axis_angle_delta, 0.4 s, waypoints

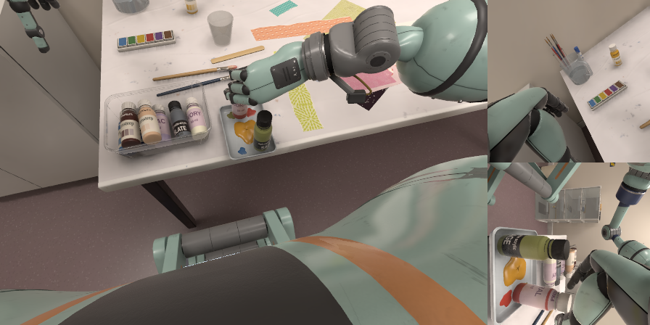R 425 -91 101, 72 33 -61, -41 91 1, 27, tips 14 17 124, 15 76 126, 6 44 71, -10 40 64. L 567 215 180, 0 0 -100, -100 0 0, 96, tips 15 12 123, 21 -106 124, 4 -106 125, -13 -107 122. Camera 107 -15 436, 43 -11 -90, -24 -97 0

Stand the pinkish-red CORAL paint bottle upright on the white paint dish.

right position: -0.2 -0.1 0.6; gripper: 2.8; thumb: 0.0 -0.1 0.0; index: 0.0 0.0 0.0; middle: 0.0 0.0 0.4; ring: 0.0 0.0 0.2
left rotation: 0.13 -0.96 -0.25 0.1
